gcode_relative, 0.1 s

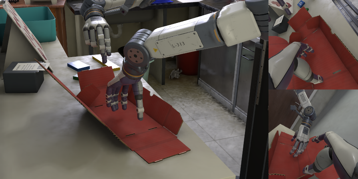R 508 -114 948, 13 51 -85, 29 80 53, 89, tips 15 -5 124, 24 96 127, 6 102 125, -10 40 66, -22 39 60. L 500 39 830, -1 12 -99, -7 99 12, 90, tips 15 2 125, 21 -95 125, 2 -111 125, -13 -96 121, -28 -97 106. Base. Camera 941 913 1311, -42 -82 -39, -89 46 0

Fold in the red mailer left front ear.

T1 G91 G1 X-1.7 Y5.5 Z-4.2 A-2.2 B1.6 C-0.8 S86.9
T1 M100 (middle) 0.0 -1.5 0.1
T2 G91 G1 X-3.9 Y4.7 Z7.9 A-1.4 B0.5 C4.2 S84.3
T2 M100 (middle) 0.8 5.1 -0.3
